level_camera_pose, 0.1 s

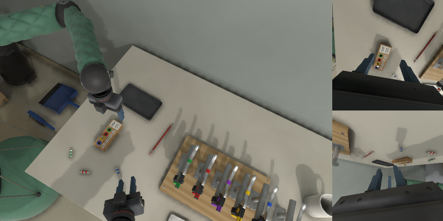R -52 768 127, -1 56 83, -93 30 -21, 32. L -128 755 375, 13 99 -7, 92 -15 -37, 72. Camera 876, 9 88 47, 99 -10 0
R487692282499556583407530479032 L468689344513599493592485463072

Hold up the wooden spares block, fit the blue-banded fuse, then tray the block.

R484697284490566574406519471032 L467692342513599505590491457072
